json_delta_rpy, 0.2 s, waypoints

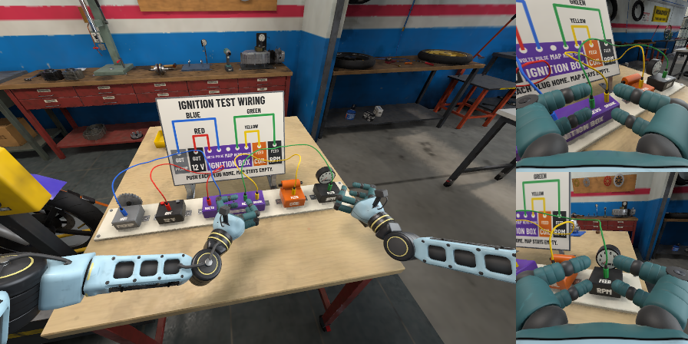R 546 -362 135, 98 18 -4, 18 -98 0, 24, tips 19 -20 109, 19 20 109, -19 20 109, -19 -21 109. L 544 -32 134, 87 -49 -2, -49 -87 -4, 25, tips 19 21 109, 19 -20 109, -19 -21 109, -19 20 109. Base. Camera 137 -14 593, 75 -11 -65, -15 -99 0

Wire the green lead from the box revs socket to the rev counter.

{"right": {"position": {"x": -15.4, "y": -0.1, "z": 12.8}, "rotation": {"roll": 0.0, "pitch": -0.1, "yaw": 0.0}, "grip": 0.52, "thumb": {"thumb_x": 0.0, "thumb_y": -17.8, "thumb_z": 10.9}, "index": {"index_x": 0.0, "index_y": 17.9, "index_z": 10.9}, "middle": {"middle_x": 0.0, "middle_y": 17.9, "middle_z": 10.9}, "ring": {"ring_x": 0.0, "ring_y": -17.9, "ring_z": 10.9}}, "left": {"position": {"x": -15.4, "y": -0.1, "z": 12.2}, "grip": 0.52, "thumb": {"thumb_x": 0.0, "thumb_y": 17.5, "thumb_z": 10.8}, "index": {"index_x": 0.0, "index_y": -17.9, "index_z": 10.9}, "middle": {"middle_x": 0.0, "middle_y": -17.9, "middle_z": 10.9}, "ring": {"ring_x": 0.0, "ring_y": 17.9, "ring_z": 10.9}}, "base": {"forward": -0.1, "left": -0.1, "turn_left": 0.0}}
